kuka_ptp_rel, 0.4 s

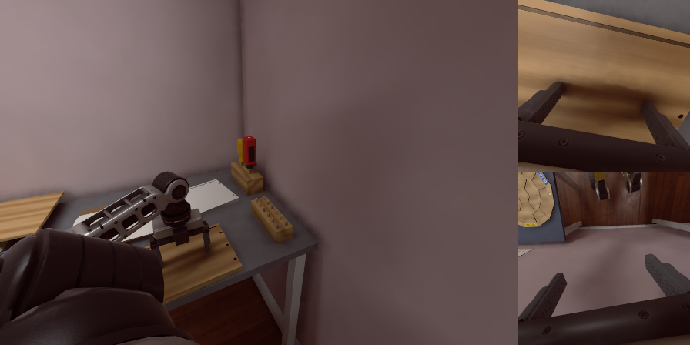R joints 167 18 -133 69 -24 113 -144, 341 -159 1297, 0 0 -100, 0 100 0, 110. L joints -44 46 53 113 62 -101 -114, 194 533 787, 0 0 -100, 98 -18 0, 109. Torso joints 345. Base. Head 53 27. Camera 94 72 1248, 54 71 -45, 80 -60 0

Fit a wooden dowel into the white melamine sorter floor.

R: PTP_REL {A1 -0.09, A2 -0.19, A3 0.03, A4 -0.29, A5 0.03, A6 0.14, A7 -0.02}
L: PTP_REL {A1 2.06, A2 1.51, A3 -3.66, A4 0.75, A5 -0.20, A6 0.41, A7 3.07}
L: GRIP(110.0)
